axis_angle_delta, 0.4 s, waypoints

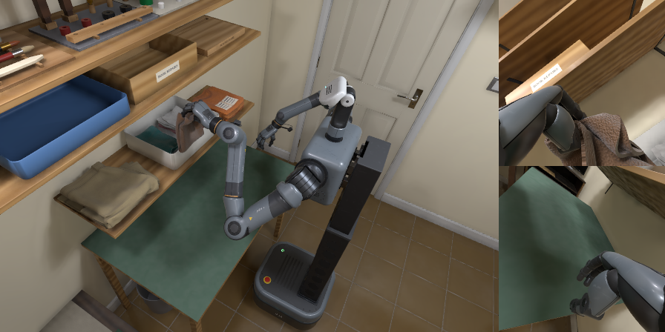R 458 -364 96, 1 -1 -100, 58 81 0, 36, tips 17 21 124, 26 73 125, 6 73 124, -15 73 121. L 591 181 618, 85 -9 -52, -51 5 -86, 5, tips 11 -26 123, 23 -46 124, 6 -50 126, -13 -48 122. Base. Camera -58 998 1365, 29 -64 -71, -88 -47 7

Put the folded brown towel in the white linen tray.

right position: 0.0 0.0 0.0; gripper: 3.6; thumb: 0.0 0.0 0.0; index: 0.0 0.0 0.0; middle: 0.0 0.1 0.1; ring: 0.0 0.0 0.0
left position: 3.4 0.4 0.6; rotation: -0.24 0.61 -0.76 1.4; gripper: 0.0; thumb: 1.0 -3.3 -1.3; index: -0.2 1.7 -0.9; middle: 0.0 1.1 -0.6; ring: 0.0 0.1 -0.1
base: 0.0 0.0 0.0
